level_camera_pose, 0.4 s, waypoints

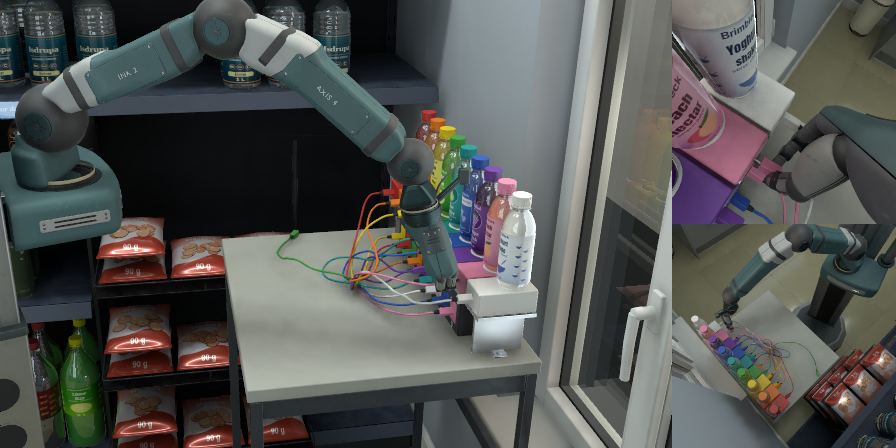R 195 640 1262, 17 80 57, 19 54 -82, 1, tips 14 35 124, 17 57 126, 7 45 63. Base. Camera 752, 1 39 92, 100 -1 0
R549660566517580557519554418001t500500500i500500500m500500500 B500500500

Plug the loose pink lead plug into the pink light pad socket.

R551659566512580558509558419000t505531486i505469484 B500500501
